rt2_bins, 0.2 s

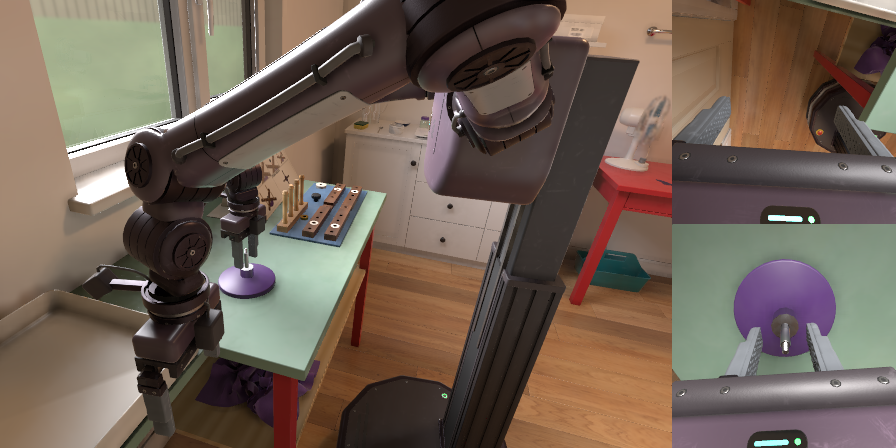R 515 41 72, 0 0 -100, -24 -97 0, 46. L 424 464 155, 0 0 -100, 0 -100 0, 110. Base. Camera 212 782 568, 11 -89 -45, -98 -16 7

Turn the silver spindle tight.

0 128 128 128 128 128 129 148 128 128 128 128 128 128 0 128 128 128
